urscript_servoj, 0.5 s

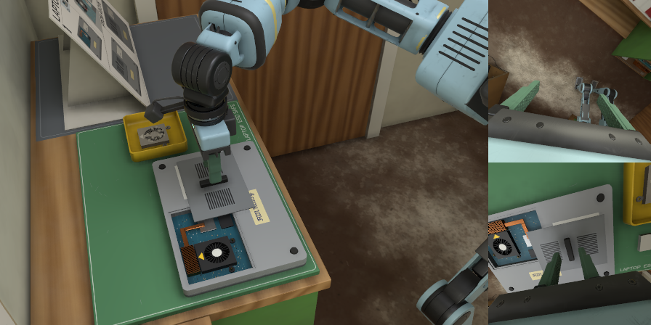R joints -14 117 45 94 107 -81 41, 522 -446 74, 1 2 -100, -32 -95 -2, 34. L joints 31 119 29 129 -53 89 -133, 351 326 201, 0 0 -100, 0 -100 0, 110. Torso joints 270. Base. Camera 840 121 716, -40 -59 -70, -81 58 -2
servoj([-0.2451, 2.0350, 0.7850, 1.6443, 1.8710, -1.4112, 0.7169]) # right
rq_move(176) # right
servoj([0.5458, 2.0747, 0.5112, 2.2549, -0.9224, 1.5481, -2.3132]) # left
rq_move(0) # left
set_torso([0.270])
set_base([0.000, 0.000, 0.0000])

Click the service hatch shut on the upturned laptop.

servoj([-0.2665, 2.0397, 0.7773, 1.6441, 1.8639, -1.3870, 0.7199]) # right
servoj([0.5446, 2.0763, 0.5117, 2.2543, -0.9223, 1.5477, -2.3133]) # left
set_base([0.000, 0.000, -0.0001])
